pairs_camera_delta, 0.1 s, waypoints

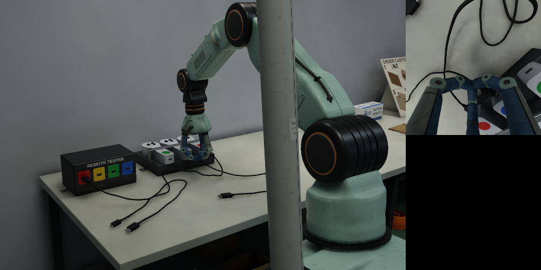R -11 77 1396, 8 97 22, -67 -11 73, 0, tips 0 -6 132, 7 2 134, -6 2 133. Base. Camera 525, 1 -96 -29

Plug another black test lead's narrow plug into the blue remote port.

position x=-3 y=-1 z=+0 rotation rx=+3.2 ry=+3.4 rz=-2.2 grip=+32 thumb thumb_x=+0 thumb_y=+23 thumb_z=-23 index index_x=-31 index_y=-15 index_z=-39 middle middle_x=+30 middle_y=-16 middle_z=-38 | base forward=+0 left=+0 turn_left=+0.0
